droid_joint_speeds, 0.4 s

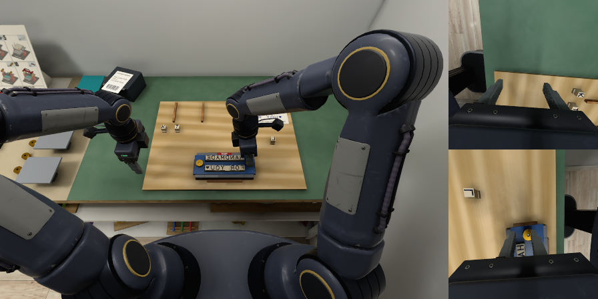R joints -24 43 -1 103 -27 57 -47, 404 -83 876, -13 -16 -98, -99 0 13, 30. L joints 28 22 28 116 -40 51 -64, 390 260 900, 0 0 -100, 100 0 0, 82. Torso joints 497. Base. Head 0 58. Camera 41 1 1497, 54 0 -84, 0 -100 0

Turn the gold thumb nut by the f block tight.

[0.08, 0.00, -0.01, -0.06, -0.01, 0.03, -0.09, 0.74, 0.00, 0.00, 0.00, 0.00, 0.00, 0.00, 0.00, 0.25, 0.000, 0.000, 0.000, 0.000, 0.00, 0.00]
